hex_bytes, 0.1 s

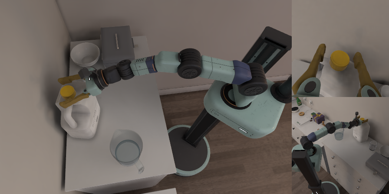R -253 565 327, -93 26 -26, -26 0 96, 80. Camera 832, 4 87 49, 100 -4 0

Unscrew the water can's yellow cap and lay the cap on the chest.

8027FB7F97E77FB808999
